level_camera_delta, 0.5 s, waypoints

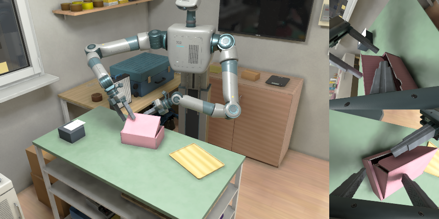R -237 875 1533, 47 86 -18, 62 -47 -62, 98. L -162 886 1560, -87 50 -2, 40 71 58, 0. Base. Camera 1000, -1 47 88, 100 2 0

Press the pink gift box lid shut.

R505519512500499500499 L501508502500499500501 B500500500
